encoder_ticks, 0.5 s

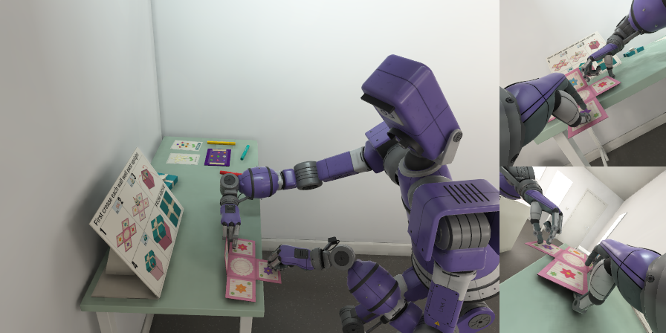R joints 77 24 -38 51 109 -83 -90, 567 -85 843, -3 50 -87, -5 86 50, 37, tips 15 11 112, 15 82 113, 6 44 74, -10 40 66. L joints 20 12 -39 126 -32 -52 45, 440 -7 836, 51 -21 -83, -85 6 -53, 2, tips 16 -34 124, 16 -58 125, 6 -44 74, -10 -40 66. Torso joints 406. Base. Camera 563 798 1653, -3 -87 -50, -100 1 5
2927,2319,1618,2623,3293,1108,1027,37,15,11,112,15,82,113,6,44,74,-10,40,66,2273,2183,1601,3486,1680,1461,2559,2,16,-34,124,16,-58,125,6,-44,74,-10,-40,66,406,0,0,2048

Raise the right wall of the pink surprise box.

2927,2320,1618,2624,3293,1108,1028,37,15,11,112,15,82,113,6,44,74,-10,40,67,2463,2179,1562,3453,1710,1217,2603,3,15,-33,124,16,-59,125,6,-44,74,-10,-40,66,406,0,0,2048
